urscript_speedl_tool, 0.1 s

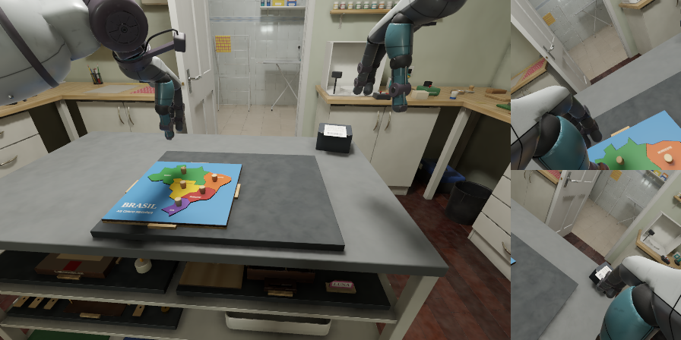R 237 93 466, 0 100 0, -4 0 100, 119, tips 21 -14 152, 30 130 154, 6 130 155. L -202 189 547, 0 100 0, 2 0 -100, 32, tips 22 -31 153, 30 -84 154, 6 -84 154. Camera 371, 0 49 87, 100 0 0

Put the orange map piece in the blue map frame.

halt
